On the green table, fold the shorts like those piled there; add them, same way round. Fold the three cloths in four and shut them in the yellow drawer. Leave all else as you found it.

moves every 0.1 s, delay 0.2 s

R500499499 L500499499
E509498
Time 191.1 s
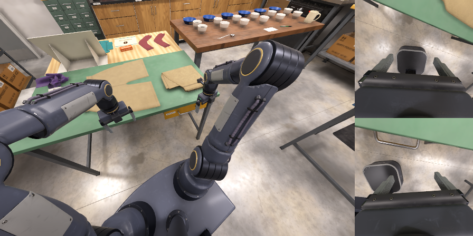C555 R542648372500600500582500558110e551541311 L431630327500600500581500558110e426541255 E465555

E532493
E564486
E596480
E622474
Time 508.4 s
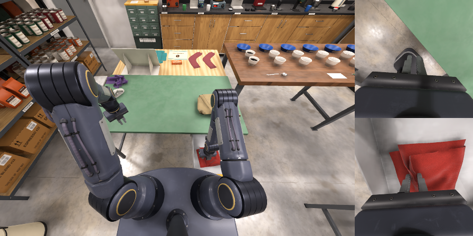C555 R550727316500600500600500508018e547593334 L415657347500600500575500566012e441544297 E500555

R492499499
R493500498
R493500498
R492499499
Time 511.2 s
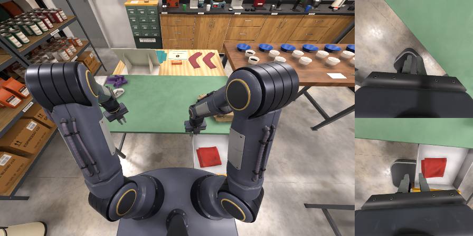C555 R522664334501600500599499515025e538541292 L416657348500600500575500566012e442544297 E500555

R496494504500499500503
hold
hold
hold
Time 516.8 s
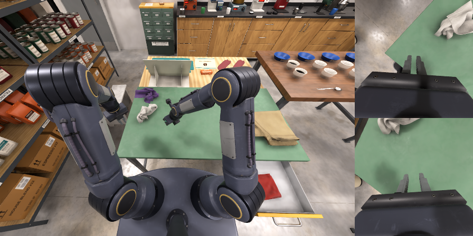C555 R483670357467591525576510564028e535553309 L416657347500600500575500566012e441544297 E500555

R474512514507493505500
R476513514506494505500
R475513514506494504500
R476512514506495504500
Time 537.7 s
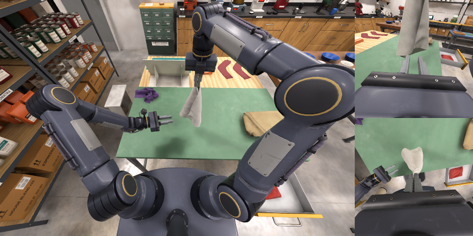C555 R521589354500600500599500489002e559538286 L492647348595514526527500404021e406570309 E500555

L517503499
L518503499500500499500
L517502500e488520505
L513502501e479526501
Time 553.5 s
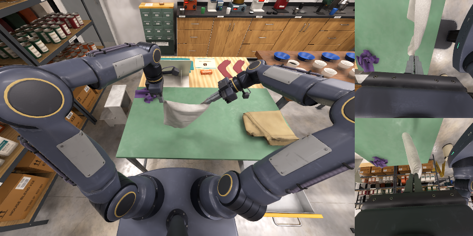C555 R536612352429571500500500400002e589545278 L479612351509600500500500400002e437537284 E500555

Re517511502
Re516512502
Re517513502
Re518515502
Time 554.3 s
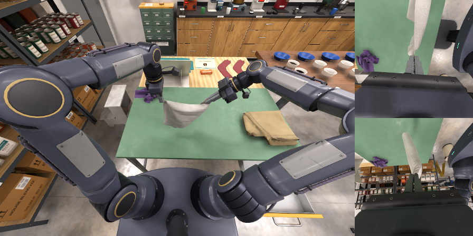C555 R536612352429571500500500400002e602554279 L479612351509600500500500400002e437537284 E500555

R498501496504515500500 L499502496
R498501495504517500500 L499502496
R499502496503516500500 L499502496
R499502497503516500500 L499502497
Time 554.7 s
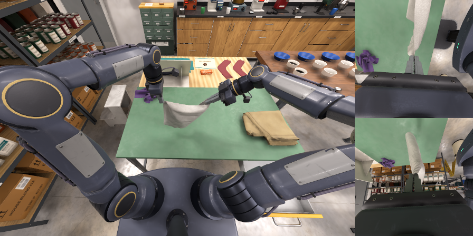C555 R536613351430570514484504401002e604554273 L479613351509600500500500400002e437537283 E500555

R499502497504517500500 L499502497500500501500
R499501496504517500500 L499502496
R500501496504516501500e479485479 L499502496
R500501496504516502500e482488481 L499501497
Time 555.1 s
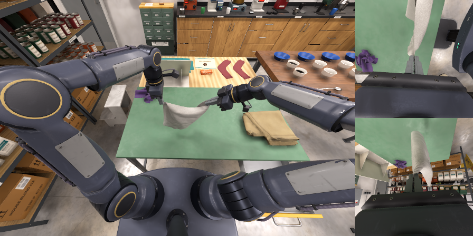C555 R536614350438569537457509410002e594543259 L479614350508600500500500400002e437537283 E500555

R499502497505515504500e486492483 L499501497
R499503497506515505500 L499502496
R500502497506514506500 L500502496
R500501496507514507500 L500502496
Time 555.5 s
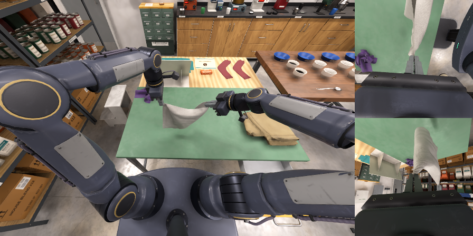C555 R536615349445563555437513423002e589540252 L479615349508600500500500400002e437537283 E500555

R499500496507514507500 L500502497
R499500497507515506500 L499502497
R500501497507515506500 L499502496
R500501497506514507500 L499501496
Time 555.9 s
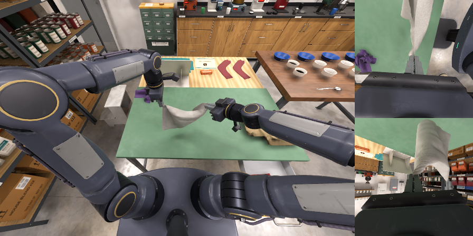C555 R536616348452553570423512438002e596544249 L479616348508600500500500400002e436537282 E500555

R500501497504513508500 L500501497
R500500498499511510500
R500500498495509513500
R500499499494507514500
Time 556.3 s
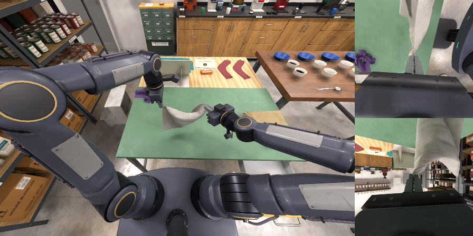C555 R536617347462543582411506455002e607552252 L479617347508600500500500400002e436537282 E500555

R500499499494507514500
R500499499494507514500
R499499499494507513500
R499499499494507514500
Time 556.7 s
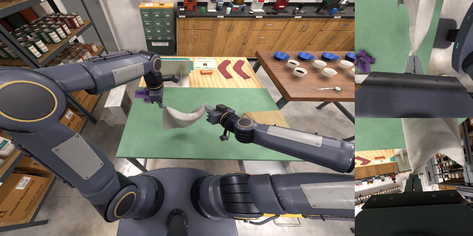C555 R536617347462543582407483466002e611556253 L479617347508600500500500400002e436537282 E500555

R499499499494507514500
R500499499494508514500
R500499499494508514500
R499499499494507514500
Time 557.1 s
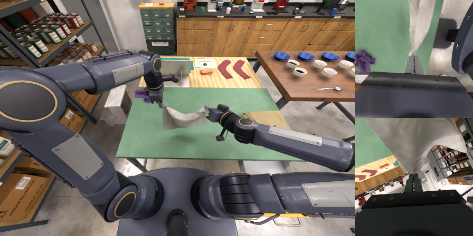C555 R536617347462543582410461479002e614560255 L479617347508600500500500400002e436537282 E500555

R499499499494506514500
R500499499494507513500
R500499499494507514500e506509503
R499499499494507514500e508512505
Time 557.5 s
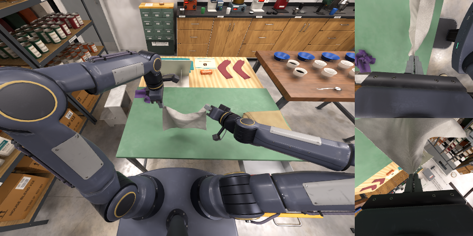C555 R536617347462543582421439495002e619567257 L479617347508600500500500400002e436537282 E500555

R499499499494507514500e510518508
R499499499494507514500
R500499499494507514500
R500499499494507514500
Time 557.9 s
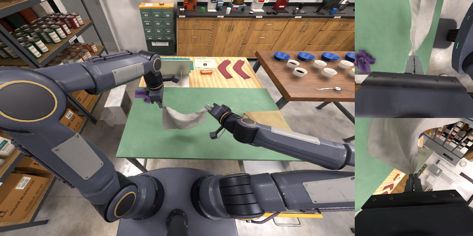C555 R536617347462542582434426507002e622571259 L479617347508600500500500400002e436537282 E500555

R499499499494507514500
R499499499494507513500
R499499499494507513500
R499499498494507514500e503509504
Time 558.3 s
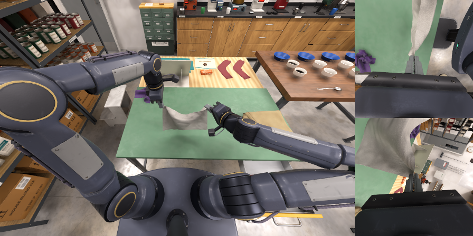C555 R536617347462542582452415521002e625578261 L479617347508600500500500400002e436537282 E500555

R499499498494507514500
R499499499494507514500e503508504
R500499499494508514500
R500499499494507513500
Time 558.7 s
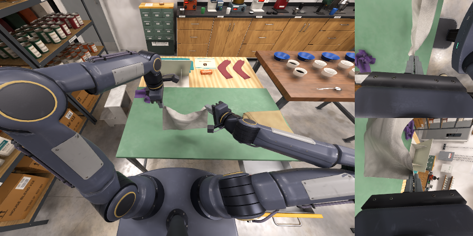C555 R536617347462542582474410534002e627582263 L479617347508600500500500400002e436537282 E500555

R499499499494507514500
R499499499494507514500
R499499499494507514500e505519509
R500499499494507514500e507538517
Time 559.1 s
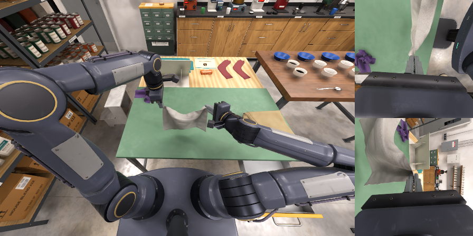C555 R536617347462542583500411545002e629589266 L479617347508600500500500400002e436537282 E500555

R500500500492506511500e505538521
R499501500489504505500
R499501500487502500500e493483509
R498500499485501496500
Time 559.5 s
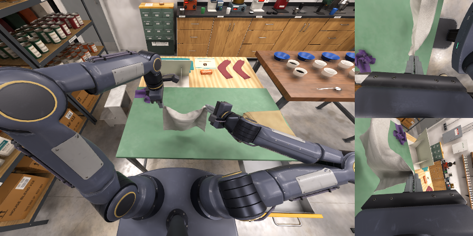C555 R536617347462545581518418554002e630600272 L479617347508600500500500400002e436537282 E500555

R498500499484499495500
R499500500485499495500
R500500500484499494500
R499500499484499494500
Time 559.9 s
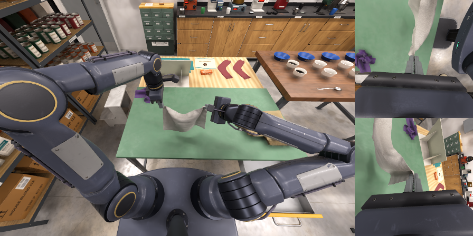C555 R536618348466566567513433573002e626588276 L479617347508600500500500400002e436537282 E500555

R499500499484499495500
R499500498484499495500e487489519
R499499498484499494500
R500499499484499494500
